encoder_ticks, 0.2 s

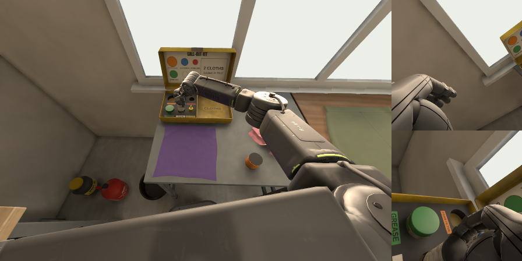R joints 70 14 -82 63 58 -49 23, 652 -3 81, -1 0 -100, 86 51 0, 29, tips 11 15 104, 20 57 106, 6 56 106, -9 36 47, -18 35 43. L joints 4 137 20 88 130 -73 14, 446 355 565, 0 0 -100, -100 0 0, 81, tips 13 10 103, 18 -89 104, 3 -90 105, -11 -90 102, -24 -88 86. Torso joints 736. Base. Head -9 56. Camera 124 -9 593, 55 -8 -83, -15 -99 0
2849,2212,1120,2760,2711,1488,2309,29,11,15,104,20,57,106,6,56,106,-9,36,47,-18,35,43,2095,3602,2280,3054,3530,1217,2210,81,13,10,103,18,-89,104,3,-90,105,-11,-90,102,-24,-88,86,736,0,0,2048,1951,2687

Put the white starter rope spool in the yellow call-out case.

2841,2212,1118,2757,2706,1495,2309,14,14,39,99,18,45,102,6,45,101,-9,36,46,-18,34,43,2095,3602,2280,3054,3530,1217,2210,81,13,10,103,18,-89,104,3,-90,105,-11,-90,102,-24,-88,86,736,0,0,2048,1951,2687
